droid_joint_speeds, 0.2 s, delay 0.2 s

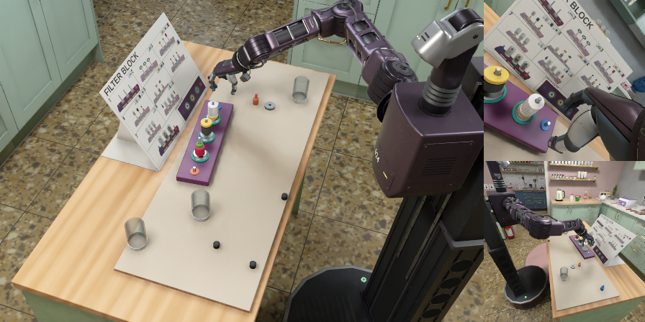R joints 105 91 -120 104 -128 53 -124, 421 -499 122, -1 -6 -100, 88 -47 2, 46, tips 12 10 105, 20 69 106, 5 68 106, -8 34 55, -18 32 50. Torso joints 684. Base. Camera 562 749 1168, -11 -67 -74, -99 13 4

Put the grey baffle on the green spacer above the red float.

[-0.11, 0.49, 0.02, 0.36, -0.33, 0.25, 0.61, 0.42, 0.000, 0.000, 0.000, 0.000, 0.000, 0.000, 0.000, 0.000, 0.000, 0.000, 0.000, 0.000, 0.000, 0.000, 0.000, 0.000, 0.000, 0.000, 0.00]
